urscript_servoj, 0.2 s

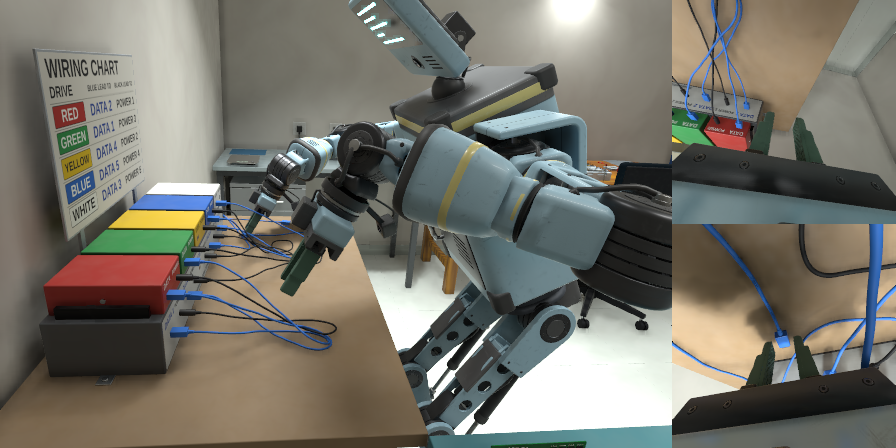R joints 95 57 -84 109 49 -64 58, 566 -287 827, 49 2 -87, -4 100 0, 28. L joints 103 87 -65 131 76 -78 45, 451 391 1003, 49 1 -87, 0 100 1, 28. Torso joints 402. Base. Camera 458 948 1288, -11 -93 -34, -99 10 5
servoj([1.6578, 0.9949, -1.4666, 1.9083, 0.8636, -1.1243, 1.0105]) # right
rq_move(191) # right
servoj([1.8015, 1.5120, -1.1383, 2.2910, 1.3189, -1.3609, 0.7923]) # left
rq_move(191) # left
set_torso([0.402])
set_base([0.000, 0.000, 0.0000])

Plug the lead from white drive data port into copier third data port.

servoj([1.6427, 0.9873, -1.4698, 1.8904, 0.8482, -1.1088, 1.0108]) # right
